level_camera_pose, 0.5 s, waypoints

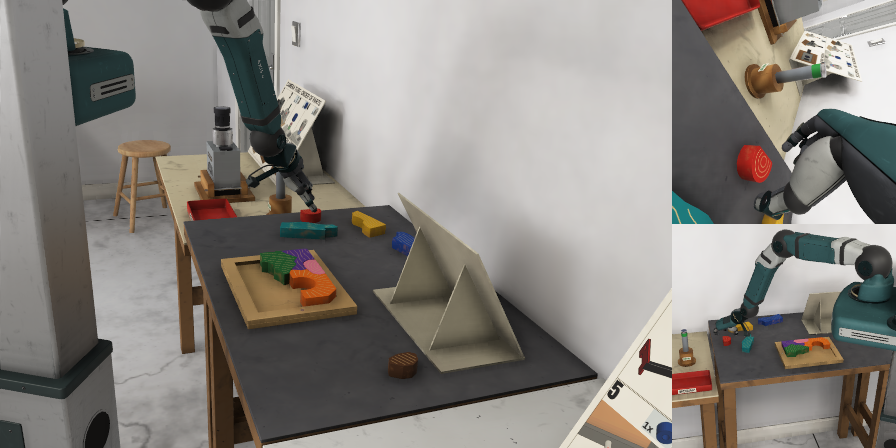R -38 508 1458, 56 82 6, -10 0 100, 42, tips 15 7 124, 15 85 125, 6 44 74. Base. Camera 557, 2 36 93, 100 -4 0
R491627614556582506490500600042t500500500i500500500m500500500 B500500500

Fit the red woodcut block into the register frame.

R491633614555583505492500600031t500506500i500491500 B500500501
